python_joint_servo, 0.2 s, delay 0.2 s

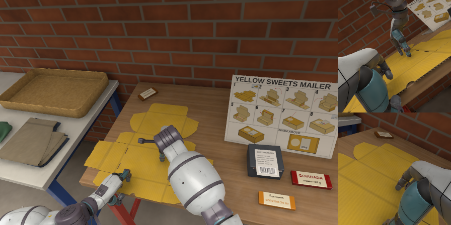R joints 64 31 -49 96 34 -66 45, 789 -69 22, -2 21 -98, 99 11 0, 57, tips 22 3 153, 21 108 155, 8 54 84. L joints 43 41 -62 128 -25 -66 70, 577 36 7, 48 -8 -87, -86 15 -49, 27, tips 24 -25 133, 25 -91 135, 9 -55 93. Torso joints 471. Base. Camera 239 -357 835, 66 28 -69, 28 -95 -12
right.servo_j([1.123, 0.549, -0.852, 1.679, 0.591, -1.150, 0.783])
right.gripper.move(0.057)
right.move_thumb(0.022, 0.003, 0.153)
right.move_index(0.021, 0.108, 0.155)
right.move_middle(0.008, 0.054, 0.084)
left.servo_j([0.751, 0.710, -1.089, 2.225, -0.431, -1.150, 1.220])
left.gripper.move(0.027)
left.move_thumb(0.024, -0.025, 0.133)
left.move_index(0.025, -0.091, 0.135)
left.move_middle(0.009, -0.055, 0.093)
torso.move(0.471)
base.move(0.000, 0.000, 0.000)

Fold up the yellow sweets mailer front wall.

right.servo_j([1.107, 0.543, -0.859, 1.656, 0.574, -1.117, 0.783])
right.gripper.move(0.058)
right.move_thumb(0.022, 0.005, 0.154)
right.move_index(0.022, 0.111, 0.155)
right.move_middle(0.009, 0.054, 0.088)
left.servo_j([0.792, 0.703, -1.067, 2.235, -0.349, -1.177, 1.176])
left.gripper.move(0.026)
left.move_index(0.024, -0.091, 0.135)
torso.move(0.470)
